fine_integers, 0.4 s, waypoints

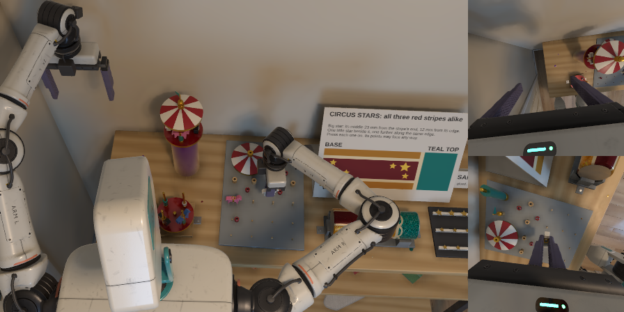R 453 -274 106, 1 0 -100, -100 -8 -1, 12. L 559 215 398, 0 0 -100, 0 -100 0, 128. Base. Camera -253 -147 1483, 51 -1 -86, 2 -100 3
45345,-27410,10633,-23008,21305,-69,1207,55927,21463,39815,-31411,0,-23,12800,0,0,0

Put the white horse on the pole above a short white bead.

44456,-19934,15931,-28976,12134,-103,0,55947,21491,39799,-31413,-1,-24,12800,-17,13,-1
